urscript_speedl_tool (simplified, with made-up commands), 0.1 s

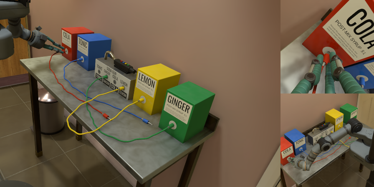R -446 537 1452, 66 48 57, 36 -88 31, 19. Camera 605, 7 47 88, 99 -15 0

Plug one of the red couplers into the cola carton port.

speedl(in_tool([-0.002, 0.012, 0.021, 0.00, 0.00, 0.00]), a=5)
rq_move(237)
